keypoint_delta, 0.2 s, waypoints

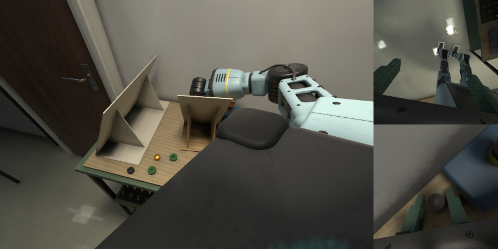R 129 527 632, 38 84 38, 70 1 -72, 33. L -312 168 -112, 0 100 0, 70 0 72, 110. Base. Head -46 46. Camera 556, 0 71 70, 100 0 0

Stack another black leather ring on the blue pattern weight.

R501500500508501491491501508 L499500499500499500501499499 B500500500
